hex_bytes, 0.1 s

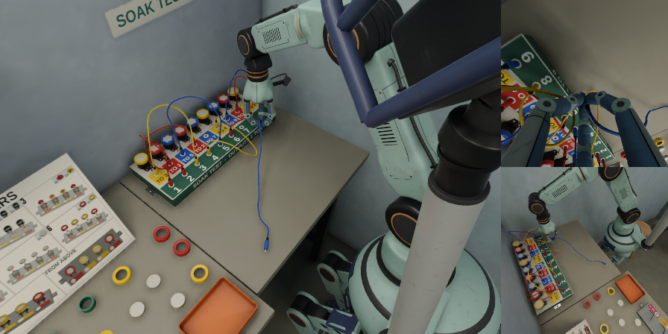R 14 679 766, 5 99 -12, -13 -11 -98, 5, tips 0 -9 145, 10 5 146, -9 5 146. Base. Camera 781, -2 76 65, 100 3 0

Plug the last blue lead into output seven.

77679B81277C7F27C6E8B800800800800800800800800800800800800
